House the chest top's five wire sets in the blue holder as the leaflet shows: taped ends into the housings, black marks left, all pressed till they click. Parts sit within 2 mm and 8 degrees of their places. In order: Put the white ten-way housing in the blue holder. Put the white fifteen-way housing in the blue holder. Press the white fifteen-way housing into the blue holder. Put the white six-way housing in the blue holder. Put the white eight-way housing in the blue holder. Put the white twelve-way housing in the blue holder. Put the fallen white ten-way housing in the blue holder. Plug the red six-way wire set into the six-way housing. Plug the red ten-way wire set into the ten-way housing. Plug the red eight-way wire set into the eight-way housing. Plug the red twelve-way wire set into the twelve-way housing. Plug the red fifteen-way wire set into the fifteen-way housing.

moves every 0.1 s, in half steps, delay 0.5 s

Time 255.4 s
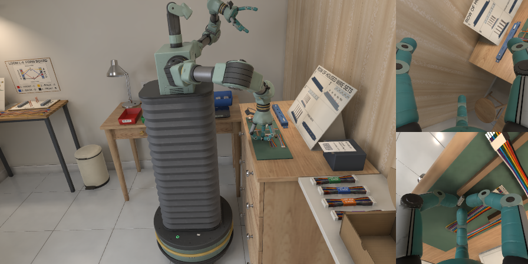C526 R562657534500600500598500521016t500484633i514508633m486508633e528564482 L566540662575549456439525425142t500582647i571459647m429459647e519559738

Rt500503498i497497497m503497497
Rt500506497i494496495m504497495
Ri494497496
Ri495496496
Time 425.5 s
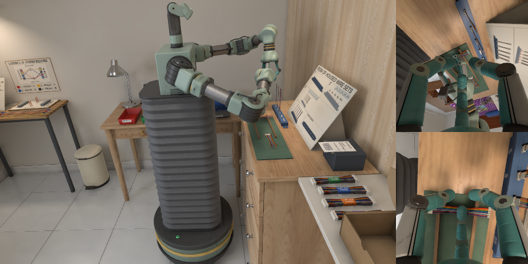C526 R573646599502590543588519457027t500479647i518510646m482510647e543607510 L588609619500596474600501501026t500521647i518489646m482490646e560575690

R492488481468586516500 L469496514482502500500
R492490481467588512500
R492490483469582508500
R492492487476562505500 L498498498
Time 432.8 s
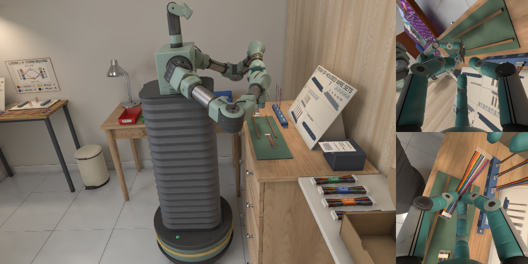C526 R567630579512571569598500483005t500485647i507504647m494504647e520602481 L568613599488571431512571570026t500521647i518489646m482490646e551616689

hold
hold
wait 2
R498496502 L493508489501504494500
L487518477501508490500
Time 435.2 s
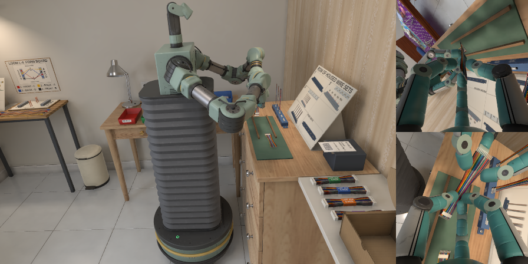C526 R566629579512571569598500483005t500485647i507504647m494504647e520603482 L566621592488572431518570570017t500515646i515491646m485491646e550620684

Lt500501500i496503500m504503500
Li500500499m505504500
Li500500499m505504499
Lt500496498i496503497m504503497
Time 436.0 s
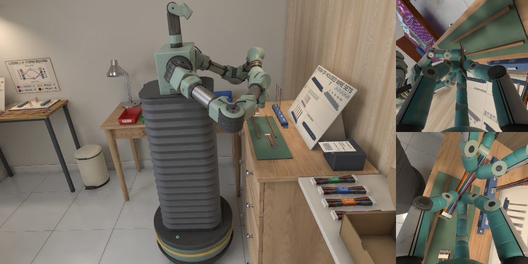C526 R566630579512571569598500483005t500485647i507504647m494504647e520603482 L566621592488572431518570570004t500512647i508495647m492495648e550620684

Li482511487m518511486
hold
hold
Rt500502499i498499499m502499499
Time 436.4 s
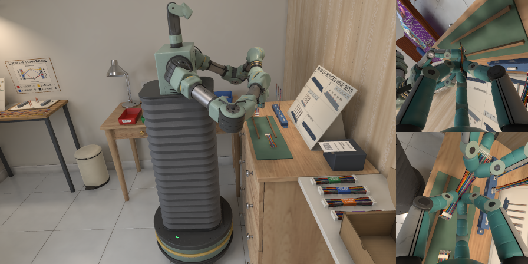C526 R566629579512571569598500483005t500485647i507504647m494504647e520603482 L566621592488572431518570570000t500509646i505497645m494496646e550620684

Rt500498499i504503499m496502499
Rt500494500i510506500m489506500
Rt500493500i512507500m487507500
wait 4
R495488493
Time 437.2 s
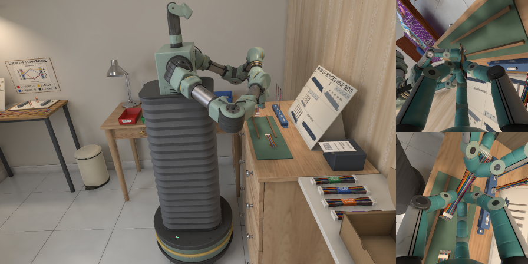C526 R566629579512571569598500483015t500481646i512507646m488507646e520603482 L566621592488572431518570570000t500509646i505497645m494496646e550620684

R491472479
R487456463
R487450457
R487456463 L504496500505510489500
R491470477500498500500 L518492496515528474500
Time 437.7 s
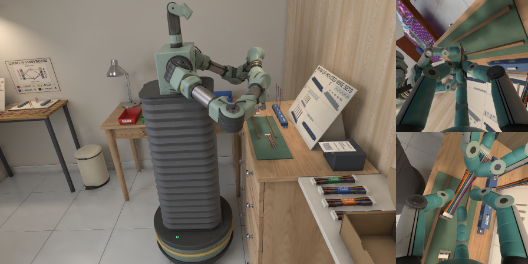C526 R566629579512571569598500483029t500478647i519511647m481511646e520603482 L566621592488572431518570570000t500509646i505497645m494496646e550620684

L531490492525546459500
L539488489532558450500
L543488489534564449500
L543486491534566451500
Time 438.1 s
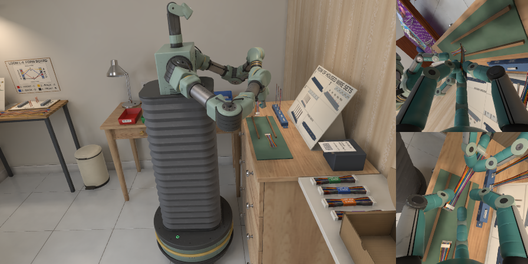C526 R565624574513571569598500482029t500478647i519511647m480511646e518599479 L566621592488572431518570570000t500509646i505497645m494496646e550620684

L541486491535568455500
L541486491537570459500
L541488489538572465500e528392430
L543488489538574469500
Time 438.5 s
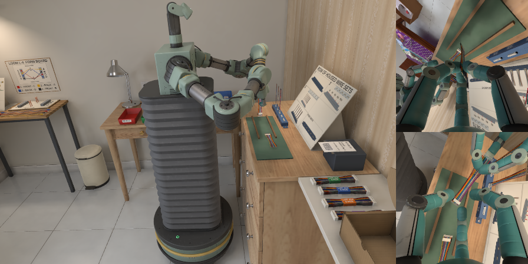C526 R565621571512571569599500483029t500478647i519511647m480511646e516597477 L571620591490582444547554570000t500509646i505497645m494496646e556609682

L543490489539576473500
L543490491539578477500
L545490490536572481500
L549494492531560488500
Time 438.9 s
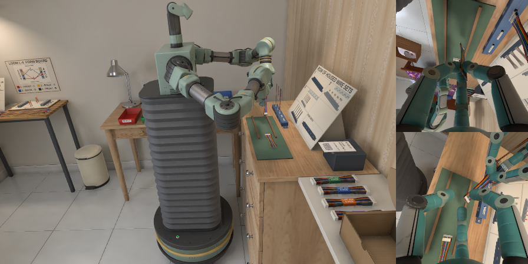C526 R565621571512571569599500483029t500478647i519511647m480511646e516597477 L578619590493593464581526553000t500509646i505497645m494496646e563591675

L556496495523542491500
L562502498514524496500
L553502501506512497500
L534502502t500486492i481511486
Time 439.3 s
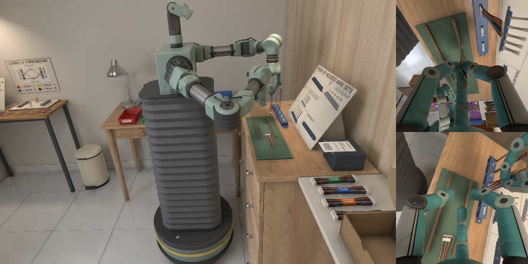C526 R565621571512571569599500483029t500478647i519511647m480511646e516597477 L586618588497599487598506519000t500509646i505497645m494496646e566574663

hold
Li482511487
hold
hold
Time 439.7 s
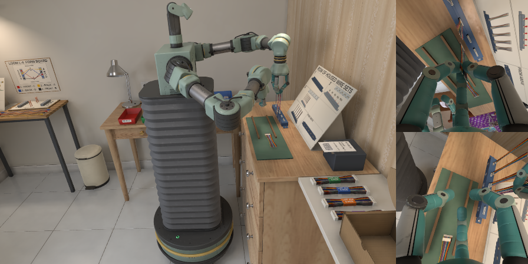C526 R564621571512571570599500483029t500478647i519511647m480511646e516597477 L595618587499600500600501496000t500509646i505497645m494496646e565565652

R500508500495504505500
R506528499486510514500
R512554499473518526500
R516580498462526537500
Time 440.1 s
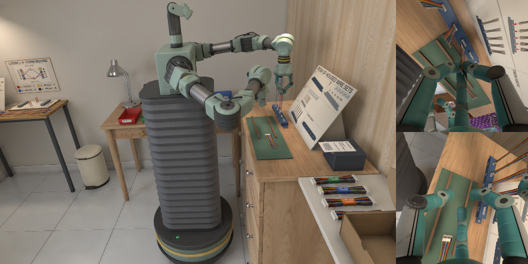C526 R565621572512571569599500483029t500478647i519511647m480511646e516597477 L598619587499600500600501495000t500509646i505497645m494496646e565564649

R522592501458528537500
R526594511464524531500
R529582519474518519500
R525568525485510510500
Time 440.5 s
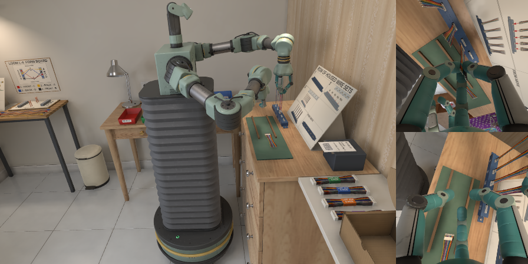C526 R565624571511574567598503481029t500478647i519511647m480511646e517597477 L598618587500600500600500495000t500509646i505497645m494496646e565564649

R519548524
hold
hold
hold
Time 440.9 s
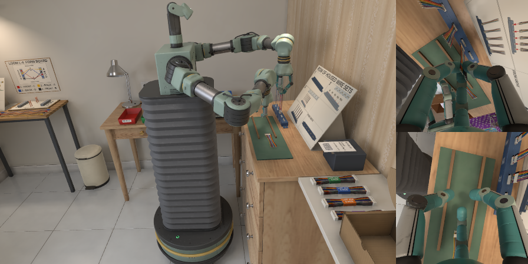C526 R569638571503587549593516466029t500478647i519511647m480511646e526597484 L598619587500600500600500495000t500509646i505497645m494496646e565564649

hold
hold
hold
R499496504
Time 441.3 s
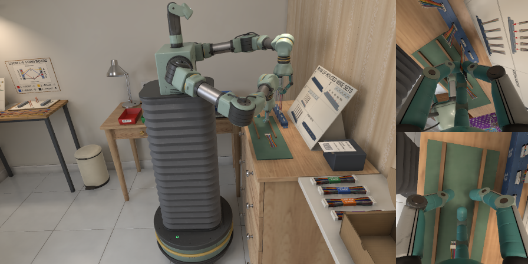C526 R572646574502589545591517462029t500478647i519511647m480511646e531600490 L598619587500600500600500495000t500509646i505497645m494496646e565564649

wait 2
L498502502501494496500
L500506500503490492500
L500510500505490491500
L498512500
L498510502502496498500
L497508504
L497506504
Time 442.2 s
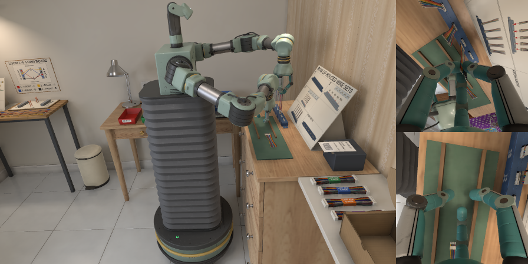C526 R572646574502589545591517462029t500478647i519511647m480511646e531600490 L598619587500600500600500495000t500509646i505497645m494496646e565564649

L497506504
L498504502
L498504502
L498504502
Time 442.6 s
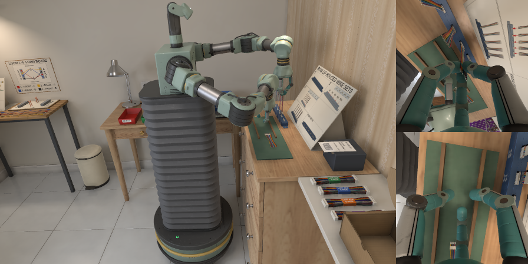C526 R572646574503589545591517462029t500478647i519511647m480511646e531600490 L599621587504600503600497499000t500509646i505497645m494496646e565565648

L496504502
hold
hold
hold
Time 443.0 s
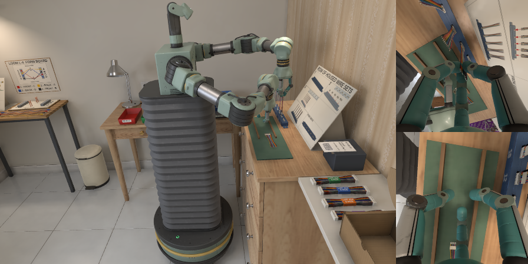C526 R572646574502589545591517462029t500478647i519511647m480511646e531600490 L599622587503600503600497500000t500509646i505497645m494496646e565566649

hold
hold
L498502502t500479487i475515479m526515478
L498508502t500477484i472516475m528517474
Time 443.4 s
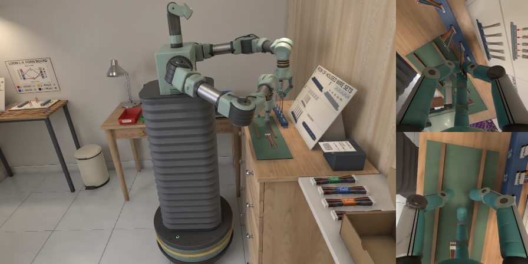C526 R572646574502589545591517462029t500478647i519511647m480511646e531600490 L599623587503600503600497500000t500509646i505497645m494496646e565567649

L496512502i472517475
L496516502t500477485m528517474
L497520504
R500498502 L499524504
hold
L500524504t500476484
hold
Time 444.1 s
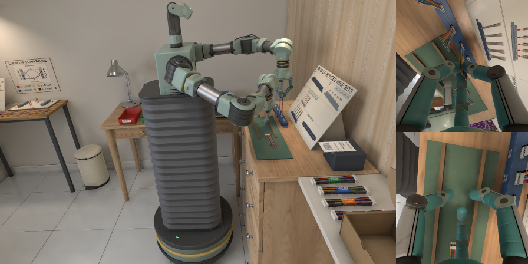C526 R572646574503589545591517462029t500478647i519511647m480511646e531600490 L599623587504600502600496500000t500508645i505497645m495496645e565567649

L499522504
L497514504
L497504504
L499494504
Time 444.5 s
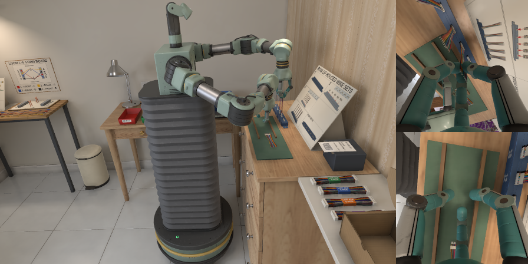C526 R572646574503589545591517462029t500478647i519511647m480511646e531600490 L599624587504600502600496500000t500508645i505496645m495496645e565568649

L499488504
L497486504
Li472517475
hold
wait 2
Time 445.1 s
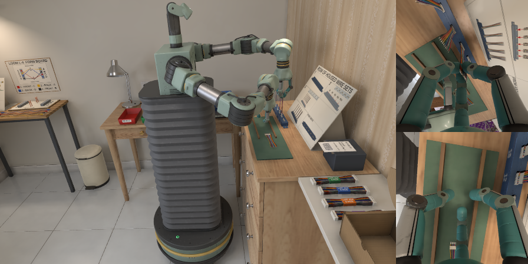C526 R572646574502589545591517462029t500478647i519511647m480511646e531600490 L599624587503600503600497500000t500508645i505496645m495496645e565567649

hold
Rt500499500i501501500m499501500 Lt500487493i484509489m516510489
Lt500499500i499500500m501500500
Rt500499500 L496488502t500501500i501499500m499499500
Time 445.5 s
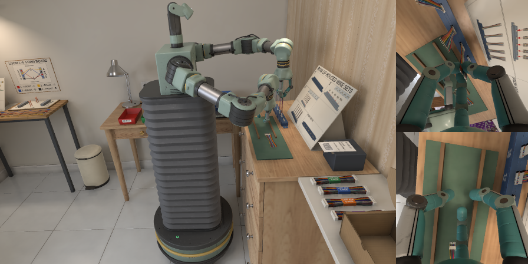C526 R572646574502589545591517462029t500478647i519511647m480511646e531600490 L599623587503600503600497500000t500508645i505496645m495496645e565567649

Lt500502499i502499499m498499499
Lt500503499i503499499m498499499
Lt500508500i508496500m493496500
Lt500511500i510495501m491495500
Lt500507500m491496500
Lt500503500i506497501
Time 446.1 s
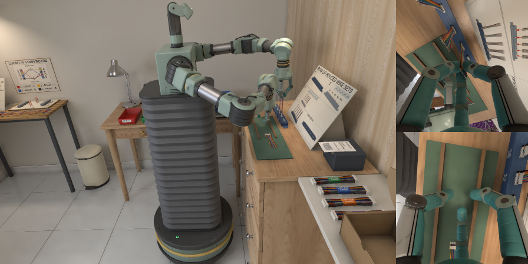C526 R572646574502589545591517462031t500477647i520512647m480512647e531600490 L599623587503600503600497500002t500510647i506495646m493495647e565566649

Lm497499501
Lt500500501
hold
R497496494497514506500 L498496502
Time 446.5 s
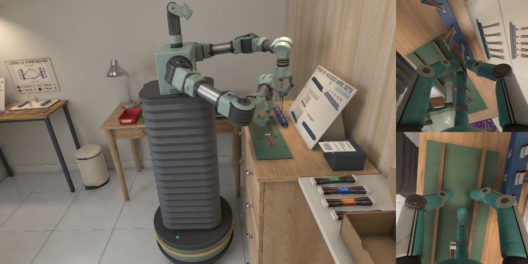C526 R572646574503589545591517462032t500476647i520512647m480512647e531600490 L599622587503600503600497500016t500518646i512492645m488492646e565566649

R497496478493540521500 L498494502
R496496464490566532500 L498482502
R494496454487584538500 L496464502
R494496450485590538500 L495446505
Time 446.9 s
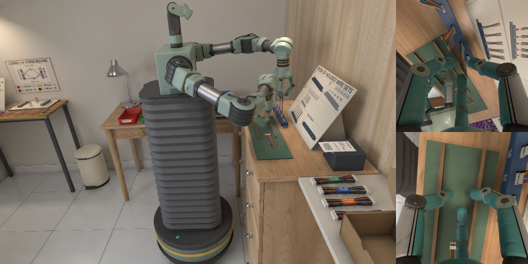C526 R572646574502589545591517462032t500476647i520512647m480512647e531600490 L599622587503600503600497500026t500521646i518489646m482489647e565566649

R494496450485594538500e493500495 L491436505498500500500
R494494450484594536500 L478440517488502501500
R494496452484596534500 L456456534472502503500e507518592
R496494452484596530500 L432470555454504506500
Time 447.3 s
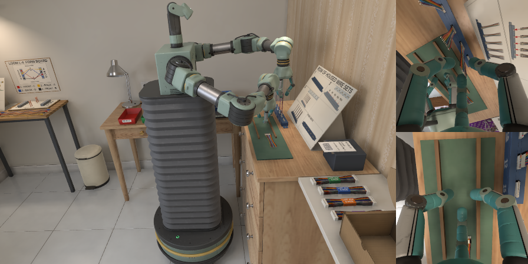C526 R572646570502591541579524443032t500476647i520512647m480512647e531600489 L599621587503600503600497500026t500521647i518489646m482489647e565566649

R496496454485596528500 L412482571442504505500
R496494454485596526500 L400484583434504506500
R496494452485596524500 L394484584432504504500
R494496448485598522500 L391486582432504506500
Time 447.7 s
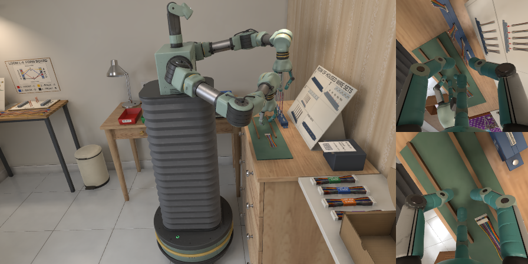C526 R571646562502594533535530411032t500476647i520512647m480512647e529599487 L597612588503600500600497500026t500521647i518489646m482489647e564560650

R493496446482598520500 L395486578434506504500
R494496448484598518500 L406490570440504505500
R496496450484598516500e496504499 L421492558448504504500
R496496450483598512500e494506497 L443494541462502505500
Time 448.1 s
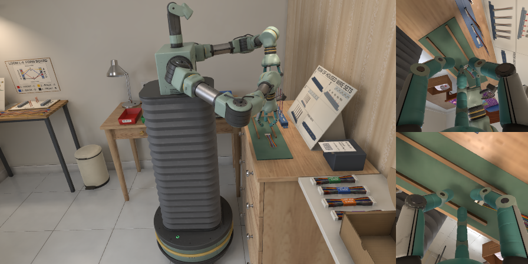C526 R571646554502597524481524405032t500476647i520512647m480512647e527599486 L584609597501595470600499498026t500521647i518489646m482489647e564571675

R496496448483600510500 L465496525478502503500
R496496448483600508500
R496496448483600506500
R495498456486582504500e497488494 L498498498
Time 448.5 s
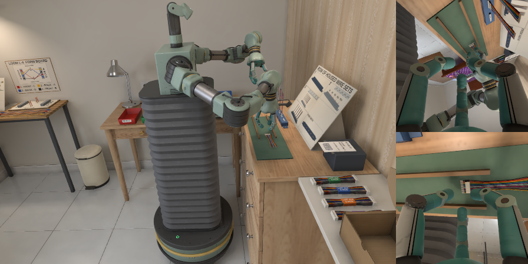C526 R571645545501599515433512427032t500476647i520512647m480512647e525598484 L569607608498579439600499496026t500521647i518489646m482489647e554590701

R497498472490554501500e500486496
hold
hold
hold
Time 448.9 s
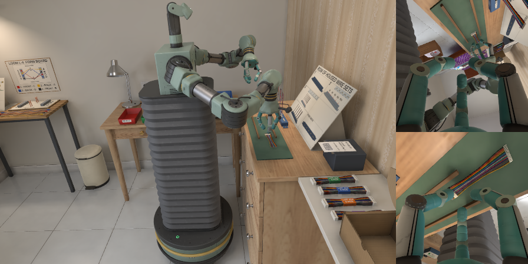C526 R570645537501600505404502472032t500476647i520512647m480512647e524599483 L563606612497571430600500495026t500521647i518489646m482489647e546600710

hold
hold
hold
hold
